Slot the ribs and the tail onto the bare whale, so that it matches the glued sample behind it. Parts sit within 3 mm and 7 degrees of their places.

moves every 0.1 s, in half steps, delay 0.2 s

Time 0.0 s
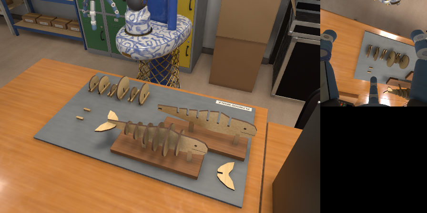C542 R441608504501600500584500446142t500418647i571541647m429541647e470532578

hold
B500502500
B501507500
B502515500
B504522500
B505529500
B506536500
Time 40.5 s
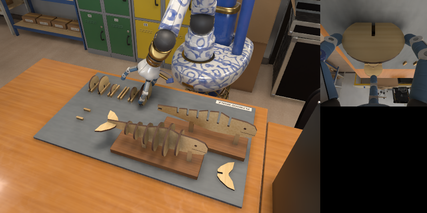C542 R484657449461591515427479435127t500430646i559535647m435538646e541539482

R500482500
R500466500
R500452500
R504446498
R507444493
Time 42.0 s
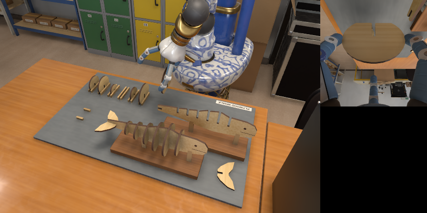C542 R508624426460590515428478434127t500431646i559535647m435538646e549536489

R573470428
R575472428500500502500
R575476428
R573480430
R564486437
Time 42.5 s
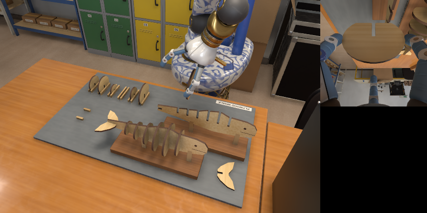C542 R528615408459590516427478435127t500431646i559535647m435538646e555542475

R555492446
R544500457498500502500
R535506468
R522510480
R509512491
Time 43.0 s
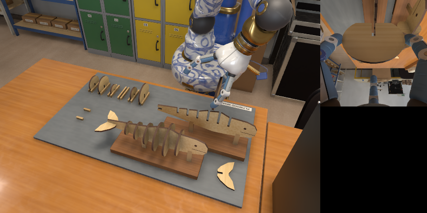C542 R543613393458589516428477435127t500431646i559535647m435538646e560551463

R502508498
R500502500
hold
hold
R500508502500502498500
R500516504
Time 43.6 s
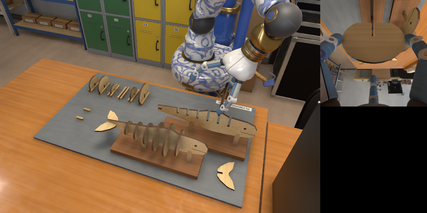C542 R545615391458589515428477435127t500431646i559535647m435538646e561552462

R500520504502502498500
R500520504
R500528502500500498500
R500536500
R500542500
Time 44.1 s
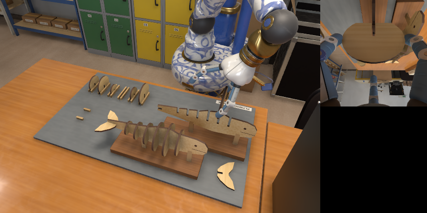C542 R545621392459590516426478436127t500431646i559535647m435538646e561552461

R500542500
R500534502
R500526502
R500522500
R500520500
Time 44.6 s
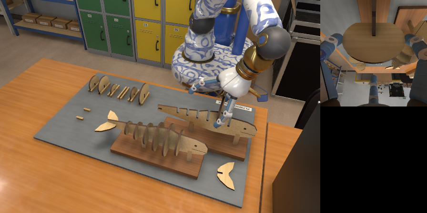C542 R545630392460590516426478436127t500431646i559535647m435538646e561553460

R500512500
hold
hold
R500512500
R500526500
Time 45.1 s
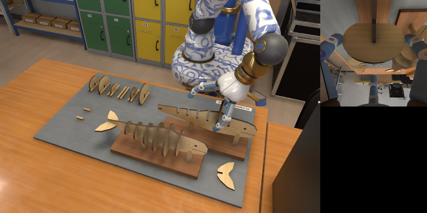C542 R545633392460590516426479436127t500431646i559535647m435538646e561554459

R500534500
R500532500
R500524500
R500514500
R500506500
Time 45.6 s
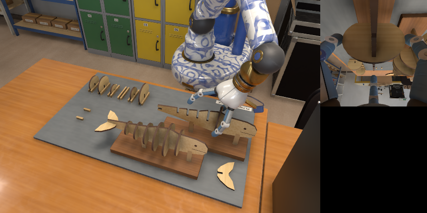C542 R545641392460590516426478436127t500431646i559535647m435538646e562556457

hold
hold
Rt500500501i499498500
R500496500t500500501i500499500
R500490500t500499500i501500500
R500482500i501501500m499501500
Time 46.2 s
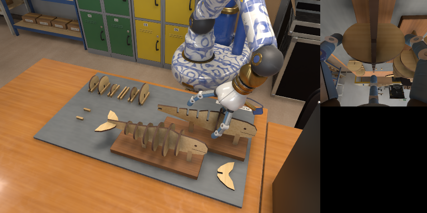C542 R545641392460590516426479436127t500430647i559535647m435538646e562556457

R498468504t500498499i502501500m498501500
R493456509t500496500i504502500m497501500
R478454520t500496500m499500500
R463458534i503501499m502499500
R447464552t500499500
